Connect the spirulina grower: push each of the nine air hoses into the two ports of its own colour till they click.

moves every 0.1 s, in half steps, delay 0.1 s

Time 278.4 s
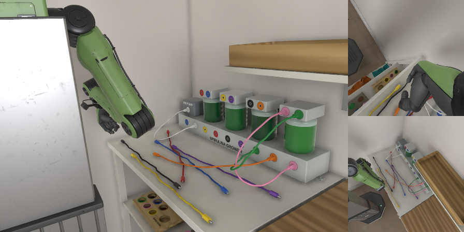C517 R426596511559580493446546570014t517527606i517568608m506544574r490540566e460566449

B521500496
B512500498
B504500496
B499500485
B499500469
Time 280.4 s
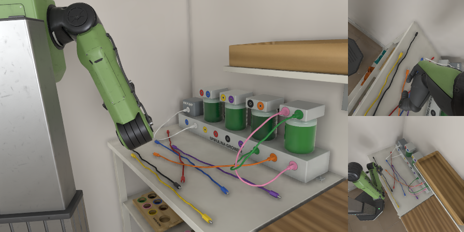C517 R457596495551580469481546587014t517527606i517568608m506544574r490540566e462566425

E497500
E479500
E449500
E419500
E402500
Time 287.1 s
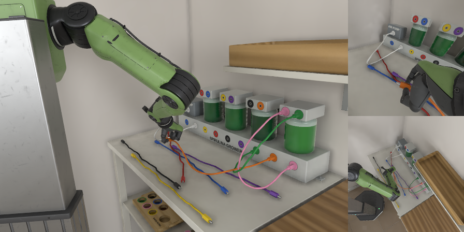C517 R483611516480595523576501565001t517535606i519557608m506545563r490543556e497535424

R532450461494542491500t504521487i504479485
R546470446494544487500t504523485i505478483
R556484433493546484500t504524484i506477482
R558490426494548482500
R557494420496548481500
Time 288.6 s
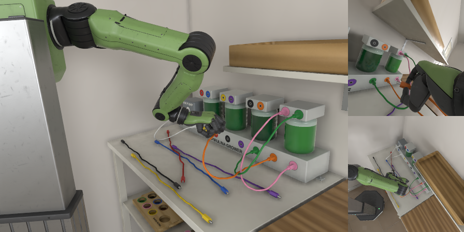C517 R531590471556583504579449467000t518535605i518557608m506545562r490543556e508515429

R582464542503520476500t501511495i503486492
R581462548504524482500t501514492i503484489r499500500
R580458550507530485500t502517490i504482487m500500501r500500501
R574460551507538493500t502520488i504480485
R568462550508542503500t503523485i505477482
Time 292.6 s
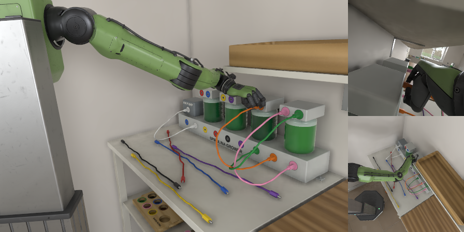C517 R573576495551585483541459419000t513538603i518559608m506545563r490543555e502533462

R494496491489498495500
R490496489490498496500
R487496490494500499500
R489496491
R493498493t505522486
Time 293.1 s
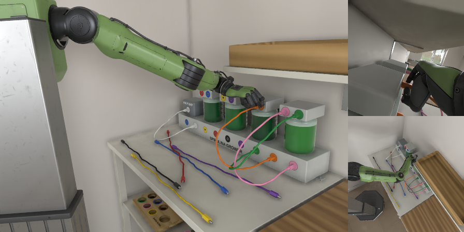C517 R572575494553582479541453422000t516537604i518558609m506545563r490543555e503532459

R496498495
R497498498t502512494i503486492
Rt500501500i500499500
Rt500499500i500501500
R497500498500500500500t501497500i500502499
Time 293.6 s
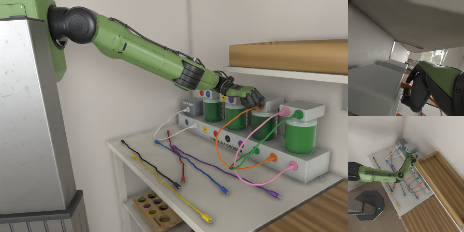C517 R572575493553582479541453422001t516535605i518559610m506545563r490543555e503532459

Rt500497499i500503499
Rt499493501i499509499m500499503r500499503
R499500502t500491502i499508499m500499506r500498506
Rt500493501i499505499m500500506r500497506
Rt501499500m500500506r500499506
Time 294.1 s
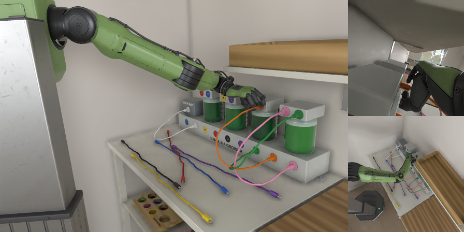C517 R572575493553582479541453422015t516526606i517567608m506544567r490541560e503532459

Rt501502500i500499500m500500506r500500505
R497496501i500498499
R492488502499500497500i500499500r500500502
R486480508498496496500i500501500
R477474514497490493500
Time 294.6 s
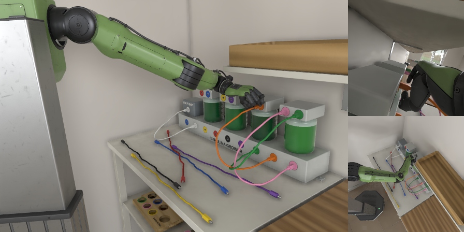C517 R571574494554581478541452422013t517527606i517567607m506544574r490540566e503532459

R467476527499484494500
R456482541502478497500
R449496548503472502500
R443512549503468507500
R440534543503466511500
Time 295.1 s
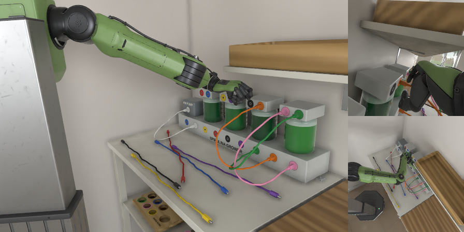C517 R561570503559580490555452431014t517527606i517568608m506544574r490540566e504530455

R439560533500462514500
R440580521497460520500
R439592514495456523500
R436592516497454524500
R430590525499452528500
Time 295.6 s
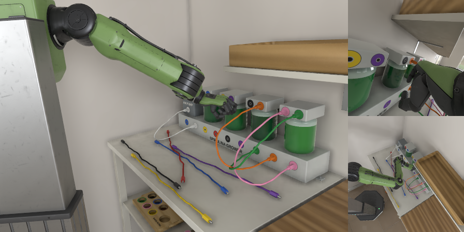C517 R544589511545589508583462458014t517527606i517568608m506544574r490540566e501536447

R423584530499450528500
R418580529499448528500
R412572528500448526500
R407564529503448525500
R403556534509446524500
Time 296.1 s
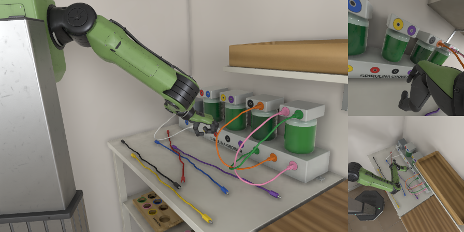C517 R522609518514597521599485501014t517527606i517568608m506544574r490540566e496542438

R402550540512446522500
R401540545518450521500
R406530545522456521500
R417518538524464518500
R434508527520472513500
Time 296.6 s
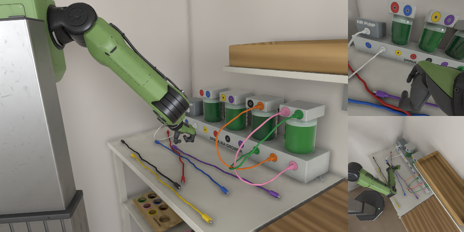C517 R495620530483592535590500544014t517527606i517568608m506544574r490540566e488550432

R456502517512482507500
hold
R496500502
R500500500502500501500
hold
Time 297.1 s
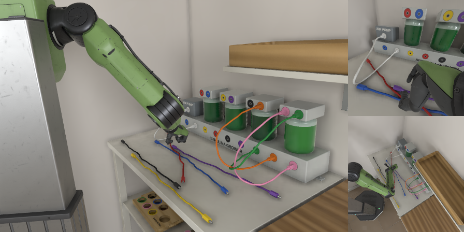C517 R488620533475588540585500553014t517527606i517568608m506544574r490540566e484553431

hold
R502510520500504500500
R504522538500508500500
R502536542
R500542533497504501500
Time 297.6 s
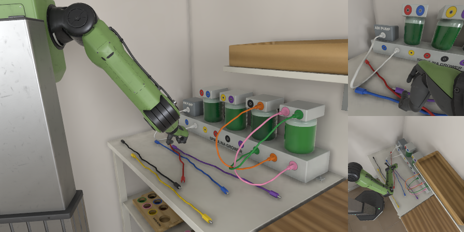C517 R488623538476588541586500551014t517527606i517568608m506544574r490540566e481557434

R498534518
R499518506500500500500
R503506502
R508502503
R510500506
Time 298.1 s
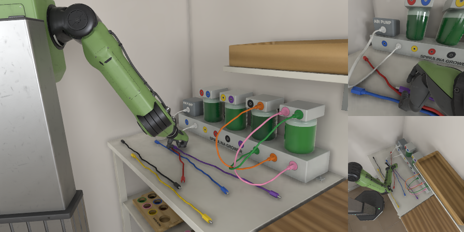C517 R488630542476588540587501550014t517527606i517568608m506544574r490540566e475562440

R512500507501502498500
R514500508
R512500507
R505500503
R498502499
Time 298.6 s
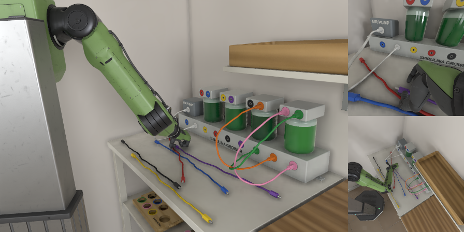C517 R491630543477588541587500549014t517527606i517568608m506544574r490540566e475562442

R497508498
R497510498t500504500i500496500
R498508499t500505500i500495500
R500506500500500500500
Rt499500500i501495500
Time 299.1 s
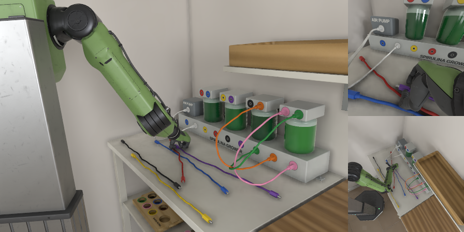C517 R491632543477588541587500549009t518529606i518564608m506544574r490540566e474563442

Rt500497500i501495500
Rt499497500i500495500
Ri500495500
Ri500495500
Ri501495500
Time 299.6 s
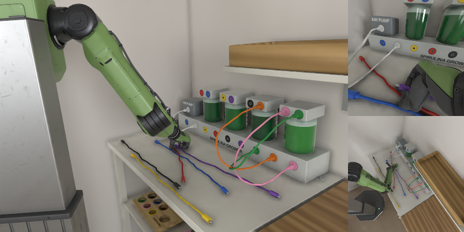C517 R491632543477588541587500550007t518529606i518557608m506544574r490540566e474563442

Ri501495500
Rt500504499i501496497m500500499r500500499
Rt500505499i501496497m500500498r500500498
Rt500506499i501495497m500500497r500500497
Rt500506498i501493497m500500497r500500497
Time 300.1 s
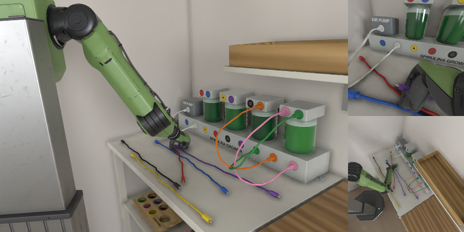C517 R490632543477588541587500550004t518530607i519556608m506544572r490540565e474563442

Rt500506497i501491496m500500497
Rt500507496r500501498
Rt500508495i502489494
hold
R502502501t499509495i502487493m500500499r500500499
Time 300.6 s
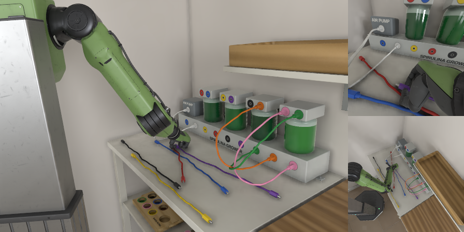C517 R490632543477588541587500550003t519532607i519556609m507544569r490541561e474563442

R502490501
R502472501501500498500t499511494i501486492
R501448503502502497500t501512493i500485490
R494430501504502498500i500485490m500500499r500500499
R480426497506500499500t502513492i503484490m500500497r500501498
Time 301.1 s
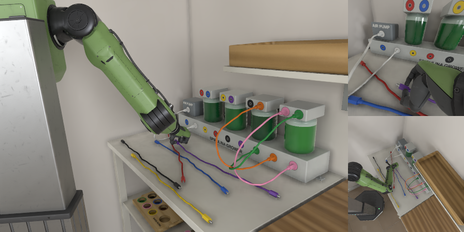C517 R491624543478588542587498549002t518532608i518555609m507544568r490541560e477560440

R467434496504498500500r500501497
R446450497507494504500m500500497
R427466497506490509500m500501498r500501498
R414480498508488510500m500501498
R410488505510486511500
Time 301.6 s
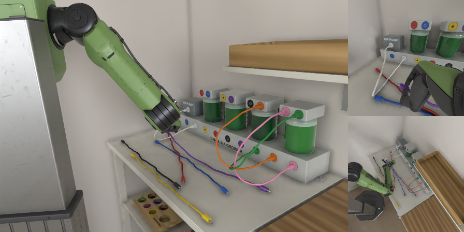C517 R478610543473585545585499553003t518532608i518555609m507544564r490543557e481557435

R408496516510486511500r500500499
R409500528511486509500
R412502539512486507500
R418504545512488507500
R421502555511488505500
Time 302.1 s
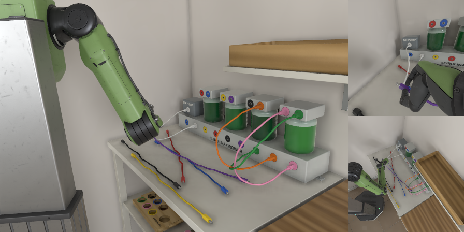C517 R454609550460578549578500563003t518532608i518555609m507545563r490543556e465567436

R427500561511488502500
R432502564508486498500
R439508561504486493500
R447528554496486491500
R459546547490486489500
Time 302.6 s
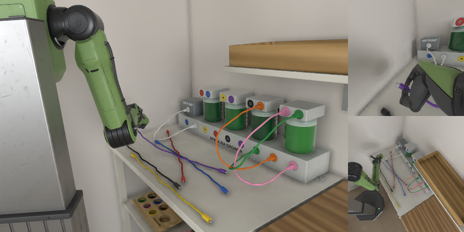C517 R436610566456575549570494572003t518532608i518555609m507545563r490543556e446575449

R469558546486488489500
R477562549483490489500t501516490i504483488
R490554550484494492500t501518488i504480486
R502542546487498494500t501521486i505478483
R505532529492500497500t502523484i506476481
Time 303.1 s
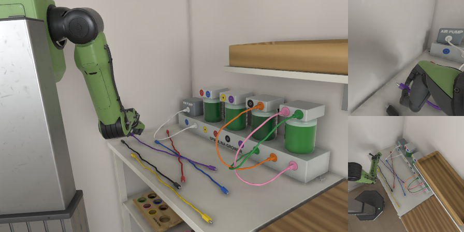C517 R430625578459584534562498578002t518532608i519555610m507545563r490543556e436574467

R504528512t502524483i506475480
R501520503498500499500t502521486i505478483m500500499
R500512500t501516489i504481486m500501498r500501499
R500506500500500500500t500512492i503485490
hold
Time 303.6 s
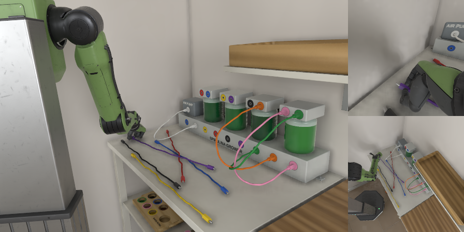C517 R430631581460586532562500578002t518533608i519555610m507545562r490543555e435572474

Rt500514491i503483488m500500501
Rt501516489i504481486r500500501
R500504500t501516490
Rt500507496i501491495r500499500
Rt500499500i501500500m500500499r500500499
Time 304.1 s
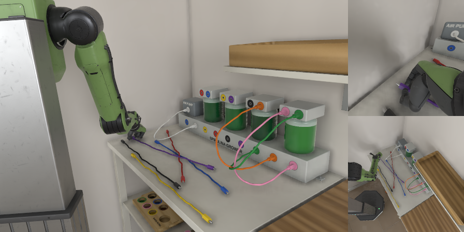C517 R430631581460586532562500578003t518533608i518555610m507546562r490544556e435572474

Rt500498500i501502500
Rt499497500i500503500
Rt500496500i500504500
Rt498490499i498513499m500499504r500498504
Rt499493499i499510498m500498507r500497507
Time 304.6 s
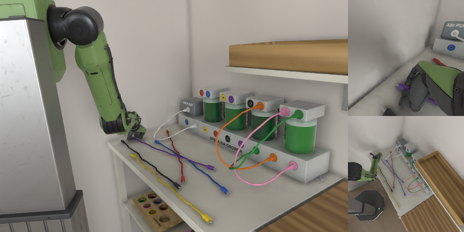C517 R430631581460586532562500578009t518528608i519560610m507546562r490544555e435572474

Rt499499499i499506498m500500507r500499507
Rt500503499m500500506r500499506
Rm500500506r500499505
Rt500502500
hold
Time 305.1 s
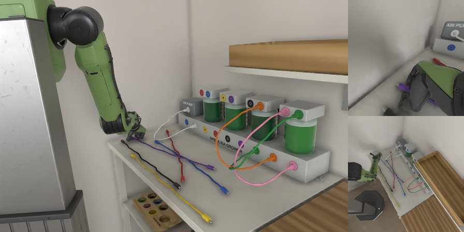C517 R430631581460586532562500578016t517525606i517568608m507544572r490540565e435572474

hold
R500498500
R502494497
R505488492
R509470482501502498500
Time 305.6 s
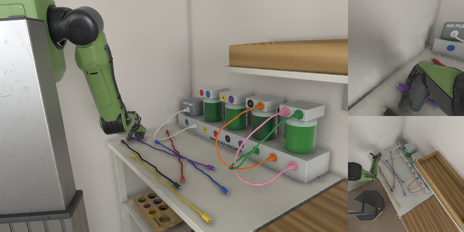C517 R431631580460586532562500578015t517526607i517568608m507544574r490540566e435572474

R510454473
R510450469
R507456469
R504474482500500500500
R500490493500500500500
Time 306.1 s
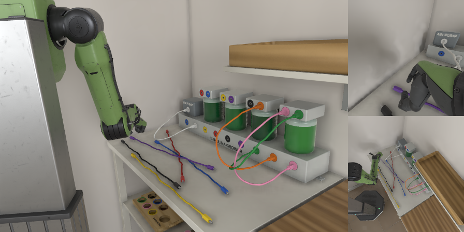C517 R433620574461586533563499577015t517526607i517568608m507544574r490540566e438574465

hold
hold
R502502478494502501500
R508502449487504501500
R519502417478508501500
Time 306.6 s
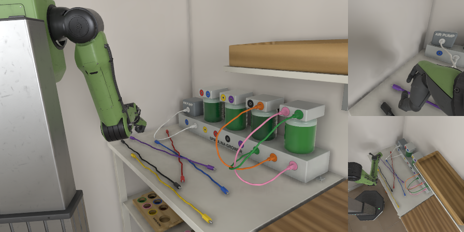C517 R434619570461587531564501577015t517526607i517568608m507544574r490540566e439574463

R529500400473510497500
R540502395471510494500
R547506398470510491500
R552508401470508488500
R554506402468508487500
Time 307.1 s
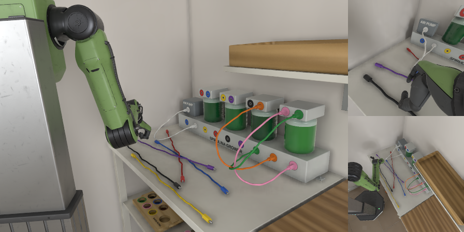C517 R444620543467594512571516569015t517526607i517568608m507544574r490540566e447574447

R557504401468512487500
R560500403467514484500
R564492413470518484500
R566486424470522484500
R567484426471526482500
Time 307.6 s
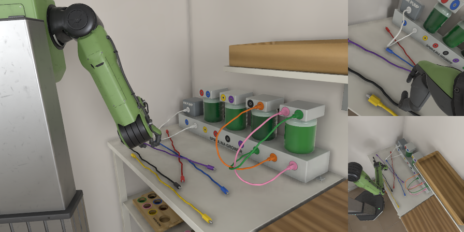C517 R460620518480597489582523553015t517526607i517568608m507544574r490540566e460569436

R563486426473528483500
R552488436477524483500
R540492452482516487500
R523496474491508492500
R507498493
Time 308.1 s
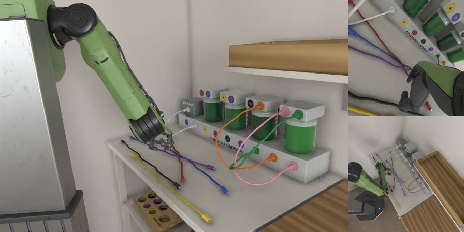C517 R473617501489596473593520531015t517526607i517568608m507544574r490540566e470564433

hold
hold
R500500500 B500500501
B500500509
B500500525
R499500502 B500500543
